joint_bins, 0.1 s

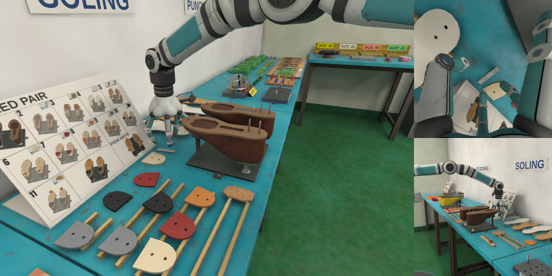R joints 19 74 43 0 63 -109, 752 -237 848, 0 0 -100, -1 100 0, 74, tips 0 -45 147, 113 -36 129, 26 37 147, -26 36 147, -113 -37 129. Torso joints 719. Base. Camera 356 332 1209, 36 -80 -48, -92 -40 -1

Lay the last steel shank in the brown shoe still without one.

127 131 127 128 126 129 120 128 128 128 128 128 128 128 128 128 128 128 128 128 128 128 128 128 128 128
